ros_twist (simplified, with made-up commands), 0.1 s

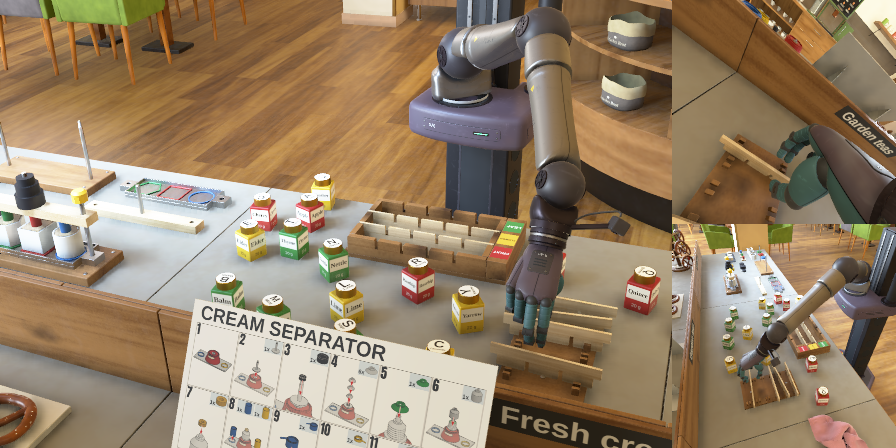R 672 404 87, 0 -1 -100, 100 6 0, 32, tips 15 23 124, 23 70 125, 6 70 125, -10 40 66, -21 39 59. Base. Camera 1737 701 881, -74 -47 -48, -51 86 -5

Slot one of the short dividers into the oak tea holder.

twist: {linear: {x: 0.010, y: 0.011, z: -0.037}, angular: {x: 0.00, y: 0.00, z: 0.00}}
gripper: {position: 0.032}
thumb: {thumb_x: 0.000, thumb_y: 0.000, thumb_z: 0.000}
index: {index_x: 0.000, index_y: 0.000, index_z: 0.000}
middle: {middle_x: 0.000, middle_y: 0.000, middle_z: 0.000}
ring: {ring_x: 0.000, ring_y: 0.000, ring_z: 0.000}
little: {little_x: 0.000, little_y: 0.000, little_z: 0.000}
cmd_vel: {linear: {x: 0.000, y: 0.000}, angular: {z: 0.00}}
